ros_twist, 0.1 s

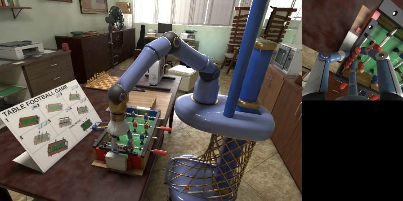R 403 478 97, 0 9 -100, 4 -99 -9, 32, tips 0 -17 143, 23 14 147, -24 14 147. Base. Camera 131 982 620, 23 -86 -45, -96 -27 3

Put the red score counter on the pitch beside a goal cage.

twist: {linear: {x: 0.000, y: 0.000, z: 0.000}, angular: {x: 0.00, y: 0.00, z: 0.00}}
gripper: {position: 0.017}
thumb: {thumb_x: 0.000, thumb_y: -0.018, thumb_z: 0.015}
index: {index_x: 0.000, index_y: 0.000, index_z: 0.000}
middle: {middle_x: 0.000, middle_y: 0.000, middle_z: 0.000}
cmd_vel: {linear: {x: 0.000, y: 0.000}, angular: {z: 0.00}}
